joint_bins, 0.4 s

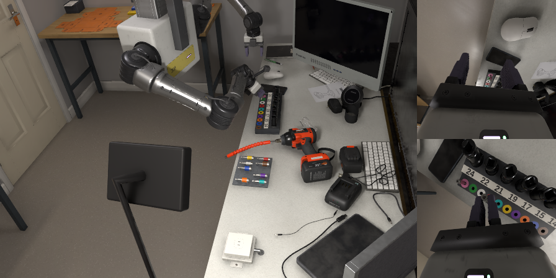R joints 64 -4 -99 102 35 -64 59, 339 232 107, 26 53 -81, 84 -53 -8, 10. L joints 57 114 -89 137 77 -61 -45, 199 489 170, 0 0 -100, 95 32 0, 64. Torso joints 411. Base. Camera 993 -1182 1091, -45 64 -62, 86 49 -12

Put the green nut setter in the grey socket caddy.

111 113 116 111 79 147 131 0 128 128 128 128 128 128 128 173 128 128 128 128
